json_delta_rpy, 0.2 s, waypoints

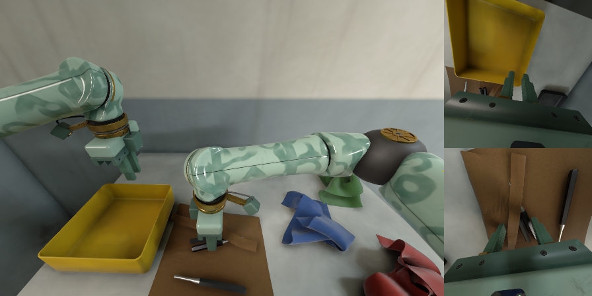R 433 23 865, 1 0 -100, -100 1 -1, 55. L 519 230 990, 8 1 -100, 100 0 8, 17. Base. Head 0 32. Camera 225 0 1244, 85 0 -52, 0 -100 0

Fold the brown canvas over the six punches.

{"right": {"position": {"x": 0.5, "y": 0.2, "z": -1.5}, "rotation": {"roll": -0.1, "pitch": 0.2, "yaw": -0.1}}, "left": {"position": {"x": 0.2, "y": 0.0, "z": -0.1}}, "base": {"forward": 0.0, "left": 0.1, "turn_left": 0.0}, "head": {"pan": -0.1, "tilt": 0.0}}
